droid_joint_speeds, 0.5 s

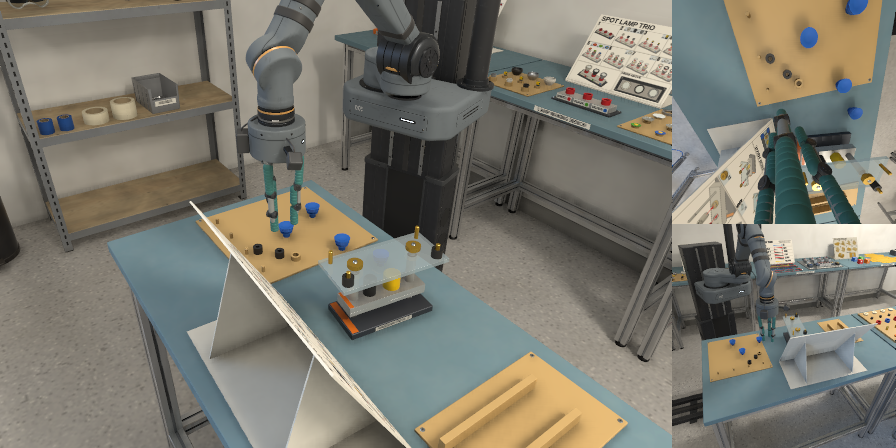R joints -41 51 34 111 -10 41 56, 526 42 144, 1 1 -100, -98 -21 -1, 35. Torso joints 869. Base. Camera 1168 622 678, -69 -48 -54, -58 81 2

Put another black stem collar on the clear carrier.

[0.24, 0.22, 0.11, 0.19, 0.11, -0.36, -0.45, 0.73, 0.000, 0.000, 0.000, 0.000]
